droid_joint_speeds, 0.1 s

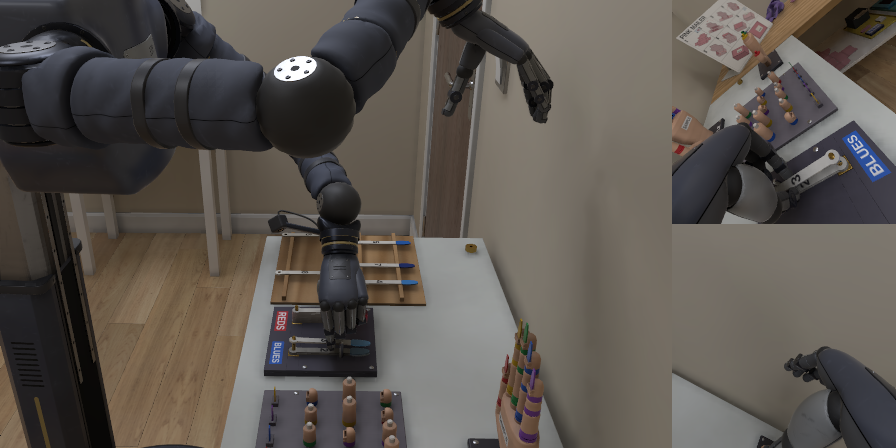R joints 93 21 -70 90 -122 95 -119, 608 -50 425, 0 0 -100, 100 0 0, 96, tips 15 -12 123, 21 106 124, 4 106 125, -13 107 122, -28 104 102. L joints 43 26 -80 99 60 -44 -19, 390 -54 36, 1 -9 -100, -9 99 -9, 2, tips 15 -33 125, 16 -57 125, 7 -44 72, -10 -40 64, -21 -39 58. Torso joints 770. Camera 449 -951 699, -5 89 -45, 100 6 0

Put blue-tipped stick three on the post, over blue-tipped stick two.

[0.00, 0.00, 0.00, 0.00, 0.00, 0.00, 0.00, 0.00, 0.000, 0.000, 0.000, 0.000, 0.000, 0.000, 0.000, 0.000, 0.000, 0.000, 0.000, 0.000, 0.000, 0.000, 0.000, 0.00, 0.00, 0.00, 0.00, 0.00, 0.00, 0.00, 1.00, 0.000, 0.000, 0.000, 0.000, 0.000, 0.000, 0.000, 0.000, 0.000, 0.000, 0.000, 0.000, 0.000, 0.000, 0.000, 0.000]
